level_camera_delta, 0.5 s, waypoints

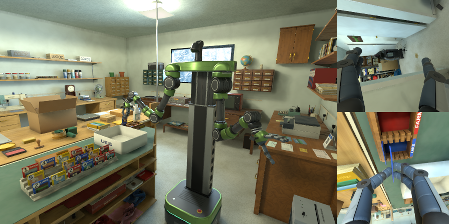R -441 438 1753, -10 94 -31, 83 -9 -54, 0, tips 0 -9 145, 12 7 146, -12 7 147. L 573 390 845, 33 31 -89, -11 95 29, 126, tips 0 75 145, 12 -74 147, -12 -74 147. Base. Camera 587, 0 22 98, 100 -1 0

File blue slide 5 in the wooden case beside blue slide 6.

R500515500501500500501t500509496i500494497m500492496 L500500499 B500500500
